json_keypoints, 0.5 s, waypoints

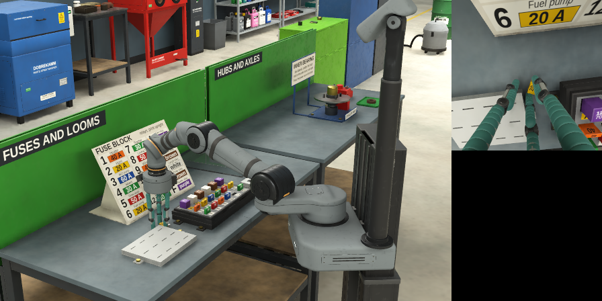R 581 -332 834, 0 0 -100, 3 -100 0, 34. Base. Camera 426 1730 1875, -4 -94 -35, -100 4 0
{"arm": {"points": [581.2, -331.8, 954.0, 580.0, -305.3, 833.9, 581.4, -359.5, 834.2]}, "base": [0.0, 0.0, 0.000]}

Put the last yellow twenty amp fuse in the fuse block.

{"arm": {"points": [571.6, -331.1, 992.7, 576.8, -325.1, 872.5, 576.5, -345.1, 873.2]}}
